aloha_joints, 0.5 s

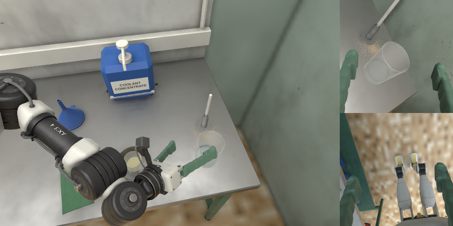R joints 162 -8 -97 87 -78 45 -172, 427 77 398, 0 0 -100, 0 -100 0, 124. L joints 70 70 -64 124 -15 -86 -36, 608 524 177, 73 56 -40, 68 -54 50, 124. Torso joints 466. Camera 500 270 717, 11 59 -80, 98 -19 -1
[1.220, 1.219, -1.110, 2.157, -0.264, -1.505, -0.635, 1.00, 2.827, -0.141, -1.693, 1.522, -1.355, 0.793, -3.010, 1.00, 0.466]

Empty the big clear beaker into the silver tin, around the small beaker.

[1.122, 1.053, -0.970, 2.065, -0.222, -1.628, -0.972, 1.00, 2.827, -0.141, -1.694, 1.522, -1.355, 0.793, -3.011, 1.00, 0.467]
